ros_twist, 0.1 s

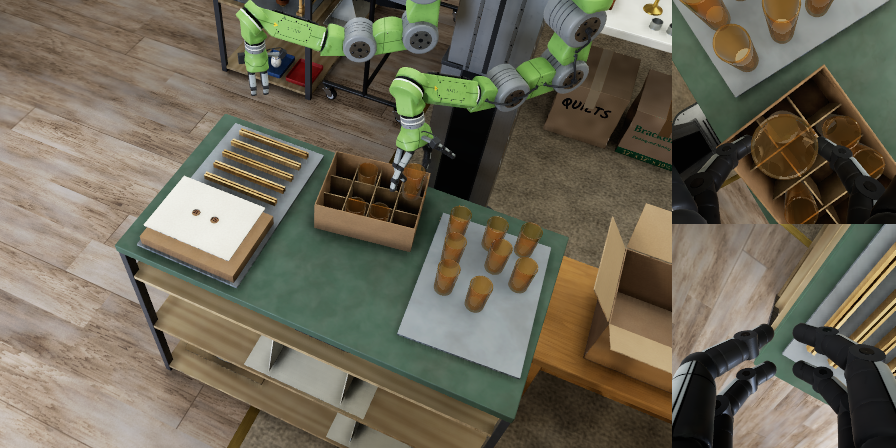R 268 -616 148, 0 0 -100, 81 59 0, 15, tips 19 -15 146, 18 15 147, -18 15 146, -18 -15 147. L 442 -34 216, 17 30 -94, 86 -50 0, 126, tips 18 98 131, 18 -104 128, -18 -33 148, -18 35 148. Base. Camera 1588 208 1482, -56 -23 -79, -42 91 3

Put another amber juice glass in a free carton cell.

right_twist: {linear: {x: 0.000, y: 0.000, z: 0.000}, angular: {x: 0.00, y: 0.00, z: 0.00}}
right_gripper: {position: 0.015}
right_thumb: {thumb_x: 0.000, thumb_y: 0.000, thumb_z: 0.000}
right_index: {index_x: 0.000, index_y: 0.000, index_z: 0.000}
right_middle: {middle_x: 0.000, middle_y: 0.000, middle_z: 0.000}
right_ring: {ring_x: 0.000, ring_y: 0.000, ring_z: 0.000}
left_twist: {linear: {x: 0.001, y: 0.003, z: -0.050}, angular: {x: 0.00, y: 0.00, z: 0.00}}
left_gripper: {position: 0.126}
left_thumb: {thumb_x: 0.000, thumb_y: 0.000, thumb_z: 0.000}
left_index: {index_x: 0.000, index_y: 0.000, index_z: 0.000}
left_middle: {middle_x: 0.000, middle_y: 0.000, middle_z: 0.000}
left_ring: {ring_x: 0.000, ring_y: 0.000, ring_z: 0.000}
cmd_vel: {linear: {x: 0.000, y: 0.000}, angular: {z: 0.00}}
